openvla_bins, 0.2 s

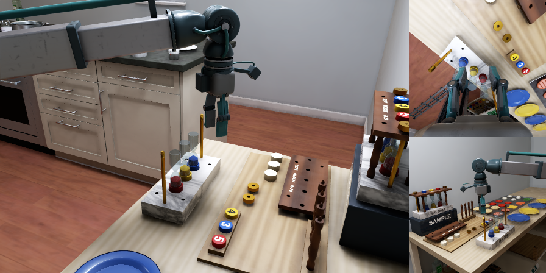R 25 -25 792, -2 90 43, 45 39 -80, 45. Base. Camera 488, 1 -90 -43

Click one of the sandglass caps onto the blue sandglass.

159 146 143 128 134 129 122 128 128 128
